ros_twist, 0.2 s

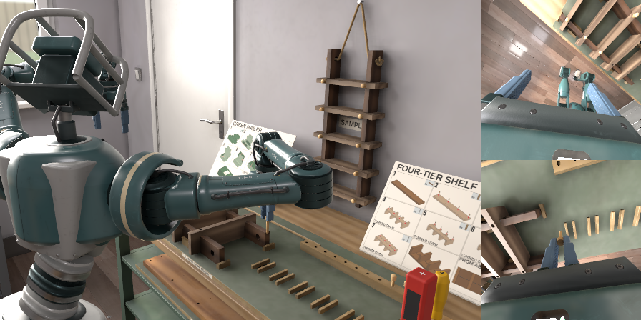R 425 -302 157, 0 -1 -100, -41 -91 1, 12. L 408 254 356, 0 0 -100, 0 -100 0, 110. Base. Camera -585 -759 643, 84 45 -28, 47 -88 0

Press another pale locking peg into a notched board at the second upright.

right_twist: {linear: {x: -0.005, y: 0.242, z: -0.002}, angular: {x: 0.00, y: 0.00, z: 0.00}}
right_gripper: {position: 0.000}
left_twist: {linear: {x: 0.000, y: 0.000, z: 0.000}, angular: {x: 0.00, y: 0.00, z: 0.00}}
left_gripper: {position: 0.110}
cmd_vel: {linear: {x: 0.000, y: 0.000}, angular: {z: 0.00}}
